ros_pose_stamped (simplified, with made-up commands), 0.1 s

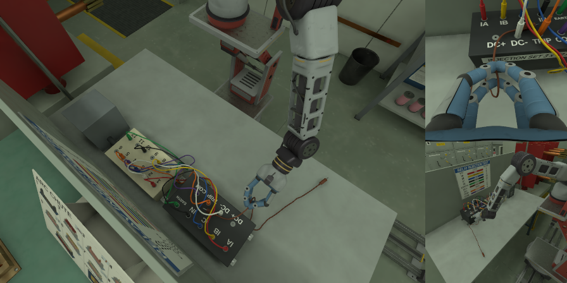R 666 513 107, 77 -4 -64, -6 -100 -1, 0, tips 18 -4 147, 18 5 146, -18 4 147, -18 -4 147. Base. Camera 862 500 830, -36 -28 -89, -64 77 1
pose: {position: {x: 0.6664, y: 0.5132, z: 0.1068}, orientation: {x: 0.904, y: -0.029, z: 0.426, w: 0.010}}
gripper: {position: 0.0000}
thumb: {thumb_x: 0.0176, thumb_y: -0.0040, thumb_z: 0.1466}
index: {index_x: 0.0184, index_y: 0.0050, index_z: 0.1461}
middle: {middle_x: -0.0184, middle_y: 0.0043, middle_z: 0.1473}
ring: {ring_x: -0.0184, ring_y: -0.0044, ring_z: 0.1467}
base: {forward: 0.0000, left: 0.0000, turn_left: 0.000}

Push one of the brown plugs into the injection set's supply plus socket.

pose: {position: {x: 0.6638, y: 0.5308, z: 0.1100}, orientation: {x: 0.899, y: -0.029, z: 0.437, w: 0.010}}
thumb: {thumb_x: 0.0182, thumb_y: 0.0312, thumb_z: 0.1199}
index: {index_x: 0.0184, index_y: -0.0405, index_z: 0.1069}
middle: {middle_x: -0.0184, middle_y: -0.0433, middle_z: 0.1049}
ring: {ring_x: -0.0184, ring_y: 0.0400, ring_z: 0.1064}
